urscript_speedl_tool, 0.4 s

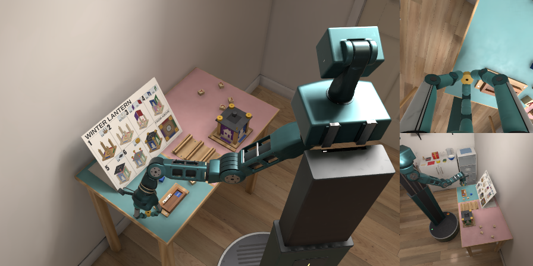R -185 1407 740, 0 100 0, 69 0 73, 19, tips 0 -17 152, 16 9 152, -16 9 152. Base. Camera 1469, 1 78 63, 100 -1 0

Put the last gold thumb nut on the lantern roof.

speedl(in_tool([0.000, 0.000, -0.028, 0.00, 0.00, 0.00]), a=5)
rq_move(247)
set_thumb([0.000, 0.000, 0.000])
set_index([0.000, 0.000, 0.000])
set_middle([0.000, 0.000, 0.000])
set_base([0.000, 0.000, 0.000])
